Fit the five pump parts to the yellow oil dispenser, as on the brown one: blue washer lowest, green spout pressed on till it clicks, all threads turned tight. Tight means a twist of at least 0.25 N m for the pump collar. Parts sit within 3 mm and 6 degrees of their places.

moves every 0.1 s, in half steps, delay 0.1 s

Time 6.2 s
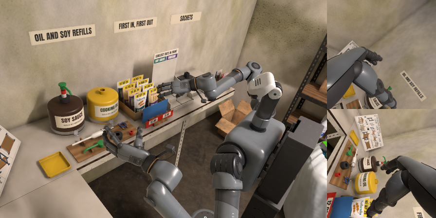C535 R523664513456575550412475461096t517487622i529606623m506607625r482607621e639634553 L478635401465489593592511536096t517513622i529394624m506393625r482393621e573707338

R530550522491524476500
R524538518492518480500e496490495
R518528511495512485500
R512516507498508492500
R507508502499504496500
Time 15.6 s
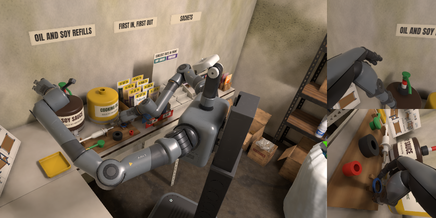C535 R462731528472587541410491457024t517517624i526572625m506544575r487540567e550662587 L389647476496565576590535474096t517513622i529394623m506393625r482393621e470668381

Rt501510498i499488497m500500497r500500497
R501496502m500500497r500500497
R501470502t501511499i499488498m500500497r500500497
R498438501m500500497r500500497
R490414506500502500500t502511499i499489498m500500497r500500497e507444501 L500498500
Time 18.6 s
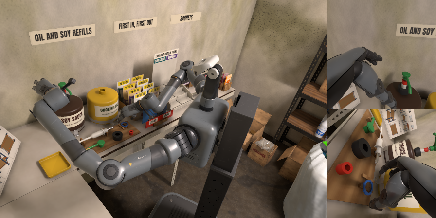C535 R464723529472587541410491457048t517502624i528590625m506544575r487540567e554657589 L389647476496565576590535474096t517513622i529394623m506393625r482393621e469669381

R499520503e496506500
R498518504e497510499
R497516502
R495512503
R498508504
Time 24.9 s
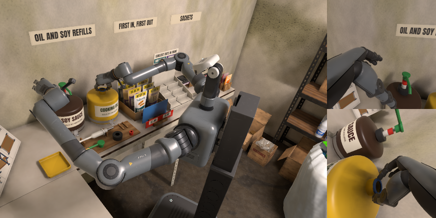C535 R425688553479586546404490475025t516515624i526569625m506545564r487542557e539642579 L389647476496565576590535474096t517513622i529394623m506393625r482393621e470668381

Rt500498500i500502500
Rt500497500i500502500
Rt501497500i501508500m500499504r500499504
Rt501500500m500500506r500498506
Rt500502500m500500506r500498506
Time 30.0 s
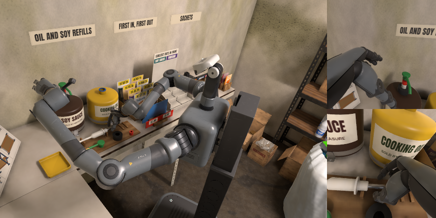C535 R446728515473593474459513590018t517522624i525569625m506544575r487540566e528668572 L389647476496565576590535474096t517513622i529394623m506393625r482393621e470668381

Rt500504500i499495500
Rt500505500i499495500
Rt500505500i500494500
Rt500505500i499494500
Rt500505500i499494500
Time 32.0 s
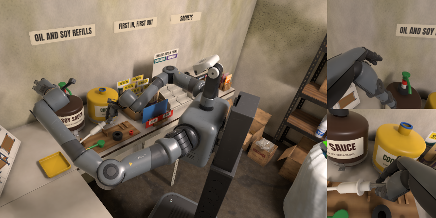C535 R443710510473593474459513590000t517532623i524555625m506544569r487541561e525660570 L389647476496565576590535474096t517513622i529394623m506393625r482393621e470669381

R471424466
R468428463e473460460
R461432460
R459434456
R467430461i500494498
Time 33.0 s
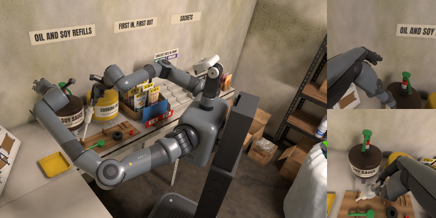C535 R428670494473593474459513590000t516533624i524553625m506544568r487541560e513642549 L389647476496565576590535474096t517513622i529394623m506393625r482393621e470668381

R500488500r500501499e504486500
Re503494501
R500498500
hold
R501494502502498499500
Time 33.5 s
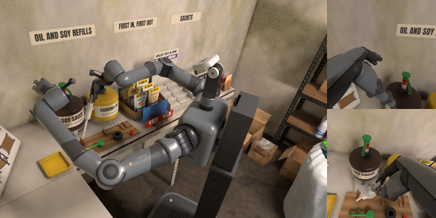C535 R428666494473593474459513590000t516533624i524554625m506544566r487542559e514639548 L389647476496565576590535474096t517513622i529394623m506393625r482393621e470668381

R503468510510496490500
R508440518521494481500e502446462
R511426519527492475500e512422447
R511424519527492475500e519416441
R511418524523490480500e525422447
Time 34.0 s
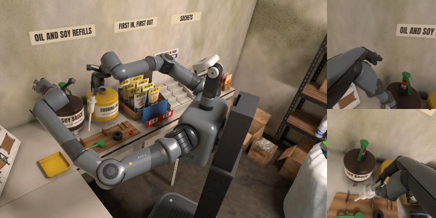C535 R430656498486598486457506590000t516533624i524554625m506544566r487542559e515629541 L388647476496565576590535474096t517513622i529394623m506393625r482393621e470668381

R512412530517490486500e531434462
R513408543510488494500e534446488
R514408557503484498500t503505499i500494498e533460514
R509420573500484500500r500499500e529476532
R501438587499482503500t503506498i500493497e523486540
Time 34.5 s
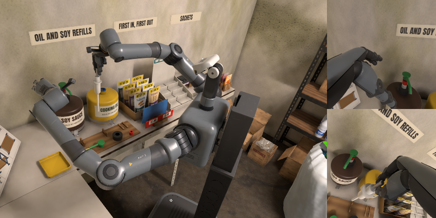C535 R433632509498600499447499585000t516533624i524554625m506544566r487542559e522612534 L388647476496565576590535474096t517513622i529394623m506393625r482393621e470668381

R493460601500482500500t502507498i499492497
R489478607500484500500
R486494609500486500500r500501500
R485502607501486502500
R485504596501488502500
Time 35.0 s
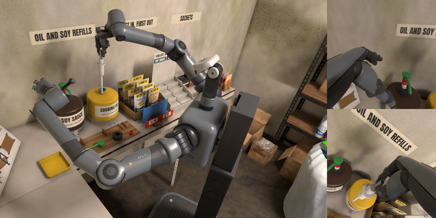C535 R431623536498600498434500575000t517533624i524554625m506544566r487542559e527613546 L389647476496565576590535474096t517513622i529394623m506393625r482393621e470668381

R486504581500490500500e506510522
R490502556500492500500e504506511
R495500535e502504508
R497500515501498502500
R500500504
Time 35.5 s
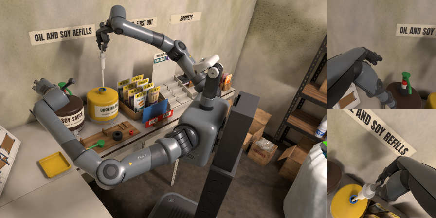C535 R428624555498600498428500569000t517533624i524554625m506544566r487543559e529615552 L388647476496565576590535474096t517513622i529394623m506393625r482393621e470668381

hold
hold
R494510501503500498500
R490524506506500499500
R491540505
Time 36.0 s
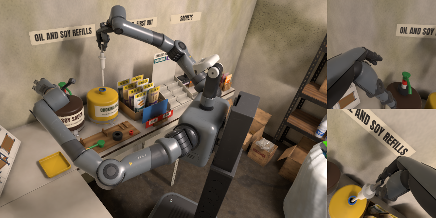C535 R427625556498600500427499569000t517533624i524554625m506544566r487543559e528616553 L389647476496565576590535474096t517513622i529394623m506393625r482393621e470668381

R497552502
R501558502
R503556501
R502556499e508512523
R499556498
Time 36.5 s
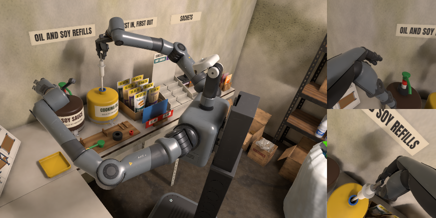C535 R426638557498600501428497569000t517533624i524554625m506544566r487543559e530621560 L389647476496565576590535474096t517513622i529394623m506393625r482393621e470668381

R500556500
R500554500
R501544502
R501528502
R502514499
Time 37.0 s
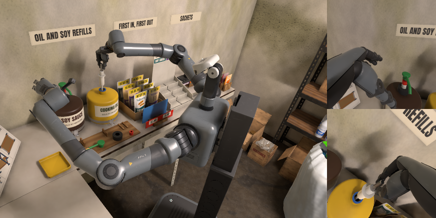C535 R426653557498600501427497569000t517533624i524554625m506544566r487543559e532625565 L388647476496565576590535474096t517513622i529394623m506393625r482393621e470668381

hold
hold
hold
hold
R500504500499500498500
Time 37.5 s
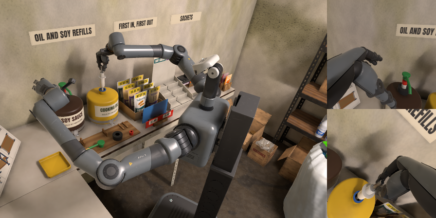C535 R426655556498600501427498569000t517533624i524554625m506544566r487543559e532626566 L389647476496565576590535474096t517513622i529394623m506393625r482393621e470668381

R500510500
R500520500
R500526500
R501528502
R501526502
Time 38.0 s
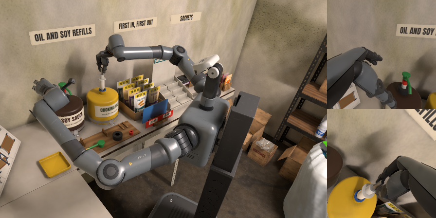C535 R426659556499600501427499569000t517533624i524554625m506544566r487543559e532628567 L389647476496565576590535474096t517513622i529394623m506393625r482393621e470668381

R500526500e503504505
R500526500e502504503
R500526500e503506505
R500528500
R500526500
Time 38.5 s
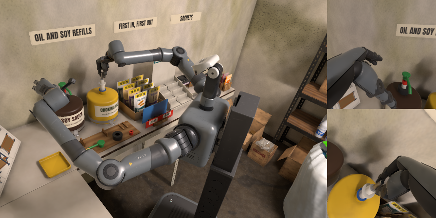C535 R426666557499600501427498569000t517533624i524554625m506544566r487543559e532630568 L389647476496565576590535474096t517513622i529394623m506393625r482393621e470668381

R502526499
R502528499
R500526500
R500520500
R500514500
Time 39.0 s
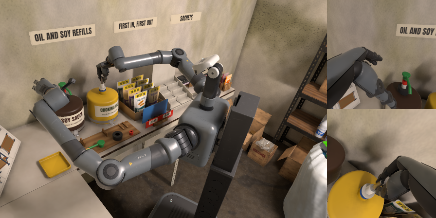C535 R426674557499600501428498569000t517533624i524554625m506544566r487543559e532632570 L389647476496565576590535474096t517513622i529394623m506393625r482393621e470668381

hold
hold
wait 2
Rt501503499i500496498
Rt500501500i500500501
Rt500499500i500501500
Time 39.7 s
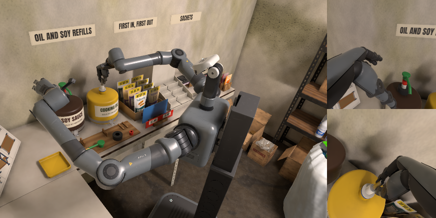C535 R426676556499600501427498569000t517533624i524554625m506544566r487543559e532633570 L389647476496565576590535474096t517513622i529394623m506393625r482393621e470668381

Rt500498500i500501500
Rt500497500i500502499
Rt500498500i500506500
Rt501492500i502519500m500500503r500499503
Rt501487499i502522498m500500506r500499505
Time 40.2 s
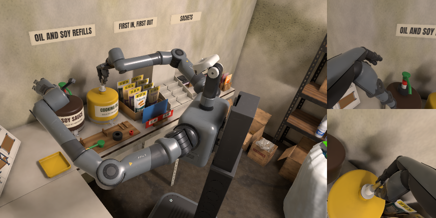C535 R426676557499600501427498569003t516529624i524553626m506544566r487543559e532633570 L389647476496565576590535474096t517513622i529394623m506393625r482393621e470668381

Rt500484500i502521498m500500506r500498506
Rt500483500i502516499m500500505r500499505
Rt500483500i502515500m500500503
Rt500483500i501516500m500500502
Rt500484499i502516500
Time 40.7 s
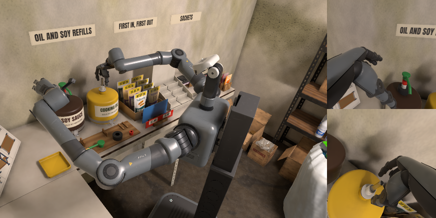C535 R426676557499600501427498569039t517507624i527583625m506544573r487540566e532633570 L389647476496565576590535474096t517513622i529394623m506393625r482393621e470668381

Rt500491500i501510500m500500501
Rt500498500
hold
hold
hold
R502484499
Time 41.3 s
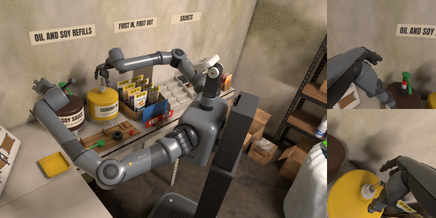C535 R426676556499600501427498569060t517495624i528598625m506544575r487541566e532633570 L389647476496565576590535474096t517513622i529394623m506393625r482393621e470668381

R503456498
R509442483500494500500
R520452461500480500500e517476502
R529468445500470500500e524480510
R535478436500466500500e526486513
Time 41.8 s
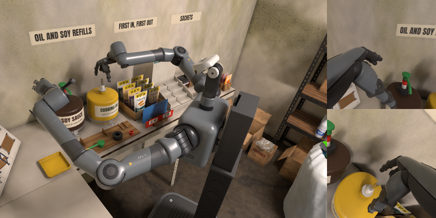C535 R429665551498600501421498561060t517495624i528598625m506544575r487541566e534629570 L388647476496565576590535474096t517513622i529394623m506393625r482393621e470668381

R537486431499462498500
R537488431499462498500
R535496432500462500500
R534508435500462500500
R531522441499464498500
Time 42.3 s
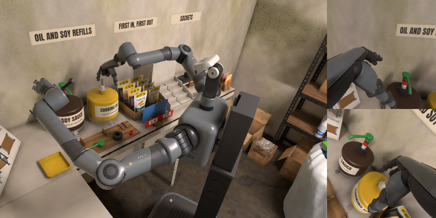C535 R439662532498600500405498530060t517495624i528598625m506544575r487541566e540627573 L389647476496565576590535474096t517513622i529394623m506393625r482393621e470668381

R529534445499464498500
R525542454499462498500e510514513
R519542464500462500500e509512511
R514544472500462500500
R513550474500462500500
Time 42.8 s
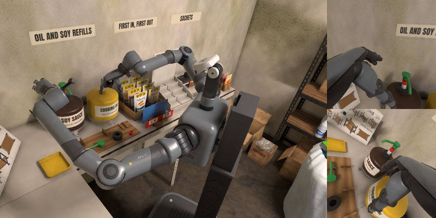C535 R446672519499600500400499495060t517495624i528598625m506544575r487541566e543631577 L389647476496565576590535474096t517513622i529394623m506393625r482393621e470668381

R512556477499464498500
R512560477499464498500
R512564477500462500500
R512570480500462500500
R510574481500464500500
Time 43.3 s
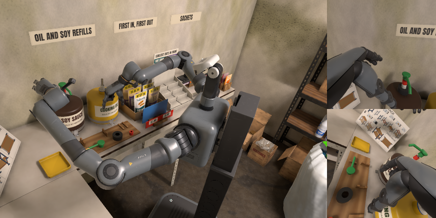C535 R449688513499600500408499460060t517495624i528598625m506544575r487541566e542639580 L389647476496565576590535474096t517513622i529394623m506393625r482393621e470668381

R510578481500464500500e489530501
R510578481500462500500
R510576481500462500500
R509574483500466500500
R509566483500470500500
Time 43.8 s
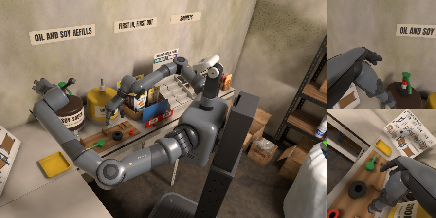C535 R452710507500600500428500431060t517495624i528598625m506544575r487541566e539649581 L389647476496565576590535474096t517513622i529394623m506393625r482393621e470668381

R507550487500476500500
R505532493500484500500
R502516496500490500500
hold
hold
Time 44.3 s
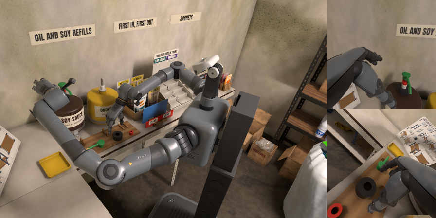C535 R453720505500600500441500419060t517495624i528598625m506544575r487541566e536656579 L389647476496565576590535474096t517513622i529394623m506393625r482393621e470668381

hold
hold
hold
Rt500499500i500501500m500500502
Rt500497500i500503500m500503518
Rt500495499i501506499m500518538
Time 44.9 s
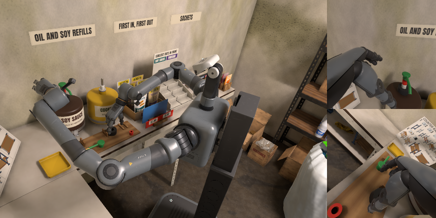C535 R453720505500600500441500420060t517494624i528598625m506544575r487541566e536656579 L389647476496565576590535474096t517513622i529394623m506393625r482393621e470668381

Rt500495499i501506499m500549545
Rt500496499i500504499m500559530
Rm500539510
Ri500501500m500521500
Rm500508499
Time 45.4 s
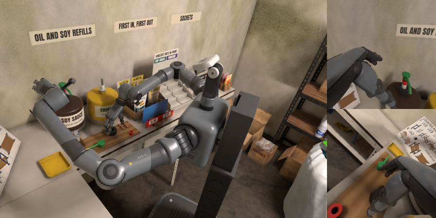C535 R453720505500600500441500420096t517488622i529605624m506599626r487541566e536656579 L389647476496565576590535474096t517513622i529394623m506393625r482393621e470668381

R500500500500502500500t500501500i500498500m500499499
R501500502500514500500t500504501i499495501m500496500
R500500504500528500500t500506502m500495500
R499500507500534500500t500507501i500502499m500499500
R499500507500536500500t500509502i500503499m500498500r500500499e506492503
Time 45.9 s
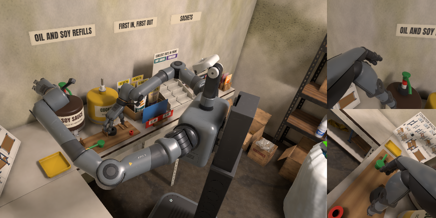C535 R453720506500600500432500426092t517491623i528597626m506602625r487541566e537656580 L388647476496565576590535474096t517513622i529394623m506393625r482393621e470668381

R499500507500538500500t500501500i500502498r500500501
R498500508500538500500t500502500i500503499m500498500r500499500
R499502507500536500500t500497499i501505498m500499500r500500501
R499500507500536500500t500499500
R499500507500538500500t500497500i500504499
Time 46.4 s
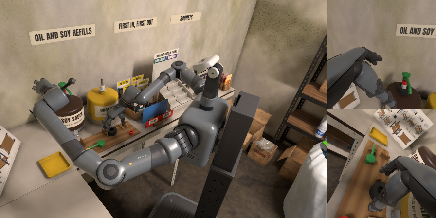C535 R453720508500600500411500454084t517497624i528596626m506599625r487540566e539656581 L389647476496565576590535474096t517513622i529394623m506393625r482393621e470668381

R498500508500538500500i500502499
R498500505500536500500i500503499
R498500505500536500500
R499500507500538500500
R499500507500538500500i500503499e486502492
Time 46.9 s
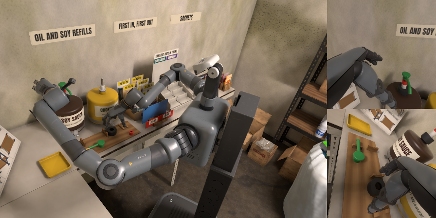C535 R452720510500600500401500488087t517494624i528596626m506599625r487540567e537660580 L389647476496565576590535474096t517513622i529394623m506393625r482393621e470668381

R499500507500536500500i500504499
R498500505500536500500i500503499
R498500508500536500500i500504498
R498500508500536500500
R499500507500538500500
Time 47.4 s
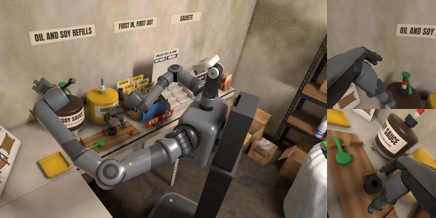C535 R452720512500600500403500523087t517494624i528596626m506599625r487540567e533661578 L389647476496565576590535474096t517513622i529394623m506393625r482393621e470668381

R498500505500538500500i500503499e476500482
R499500507500536500500i500504499
R499500507502536499500i500503499
R499498507500532500500i500504498
R498498505500528500500
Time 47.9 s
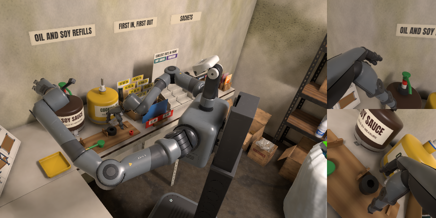C535 R452720514500600500417500556088t517494624i528597626m506599625r487540567e528662573 L388647476496565576590535474096t517513622i529394623m506393625r482393621e469669381

R499500503500522500500
R499500503502514499500i500503499
Ri500504499
Ri500503499
Ri500504498
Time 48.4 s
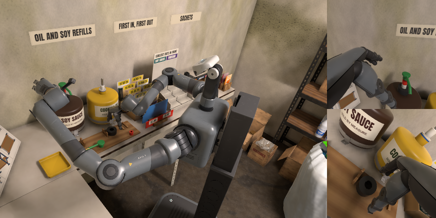C535 R451720515500600500428500569087t517494624i528596627m506599625r487540567e525663570 L388647476496565576590535474096t517513622i529394623m506393625r482393621e469669381

hold
R500502500i501506498m500498500
R495510496t500504500i500502498m500495500
R487520489i500502498m500495500
R483526487m500495500
R485528486t500503499i500498499m500495500
